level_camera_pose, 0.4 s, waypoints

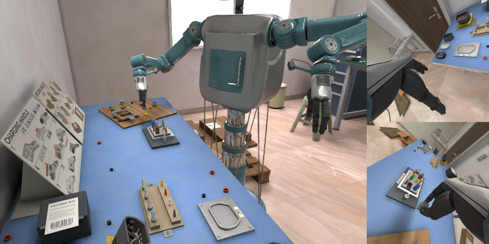R -208 421 1232, 0 100 0, 11 0 -99, 5, tips 15 33 124, 15 62 125, 7 44 63. L 384 306 707, 0 100 0, 24 0 97, 96, tips 15 12 123, 21 -106 124, 4 -106 125. Base. Camera 554, -1 39 92, 100 2 0
R448605558500600500511500401005t500500500i500500500m500500500 L596577427500600500524500597096t500500500i500500500m500500500 B500500500

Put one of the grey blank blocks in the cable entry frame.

R465606542500600500533500405000t500508497i501493498
